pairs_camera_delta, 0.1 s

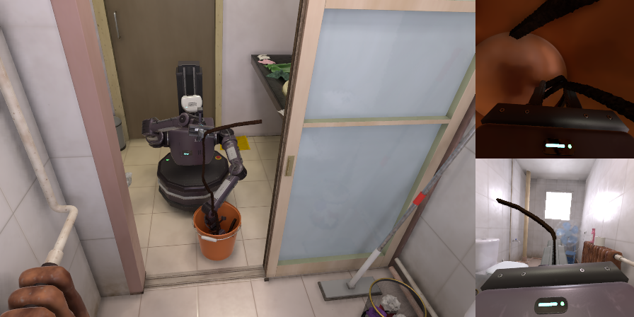R -140 -97 1273, 24 27 -93, -96 -7 -27, 4. L -91 538 1883, 33 88 35, 69 4 -73, 36. Camera 1556, 4 -83 -56

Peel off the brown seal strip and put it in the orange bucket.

R: position x=+0 y=+0 z=+0 rotation rx=+0.0 ry=+0.1 rz=+0.1 grip=-3 | L: position x=+0 y=+0 z=+0 rotation rx=-0.1 ry=-0.1 rz=+0.0
